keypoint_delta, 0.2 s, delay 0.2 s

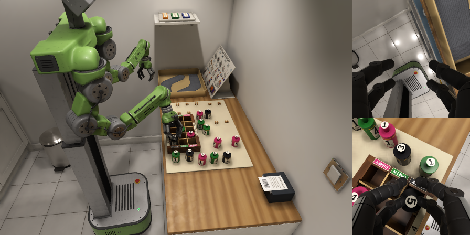R -4 876 901, 29 87 -41, -81 0 -58, 12, tips 18 -14 146, 18 14 147, -18 15 147, -18 -16 147. L -230 855 1528, 0 100 -1, 93 0 -37, 54, tips 18 35 147, 18 -35 146, -18 -35 146, -18 35 147. Base. Camera 992, 0 63 77, 100 0 0

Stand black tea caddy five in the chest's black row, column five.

R500523500497500498504500503t500499500i500500500m500487495r500512496 L500500500504500498495500501t500499500i500500500m500500500r500500499 B500500500
